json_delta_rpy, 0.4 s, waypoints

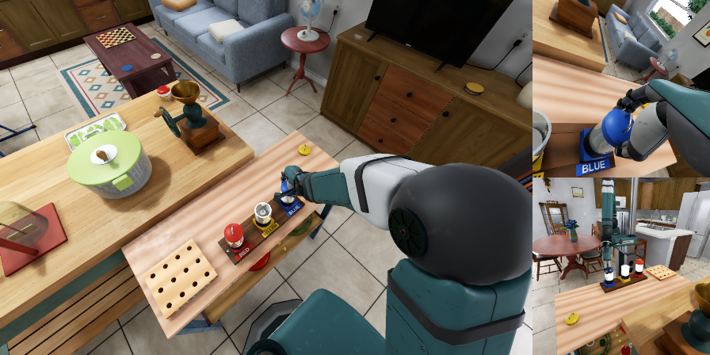R 295 479 132, -6 7 -100, 58 82 2, 41, tips -4 20 121, 26 73 125, 7 78 125. Base. Head 50 57. Camera -14 226 805, 35 42 -84, 77 -64 0

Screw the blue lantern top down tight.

{"arm": {"position": {"x": -1.5, "y": 0.4, "z": 0.3}, "rotation": {"roll": 1.8, "pitch": 3.5, "yaw": -5.1}, "grip": 0.27, "thumb": {"thumb_x": 34.0, "thumb_y": 36.5, "thumb_z": -11.9}, "index": {"index_x": -5.7, "index_y": -17.4, "index_z": -5.0}, "middle": {"middle_x": -1.9, "middle_y": -22.9, "middle_z": -6.9}}, "base": {"forward": -0.2, "left": 0.0, "turn_left": 0.0}, "head": {"pan": -0.5, "tilt": -0.1}}
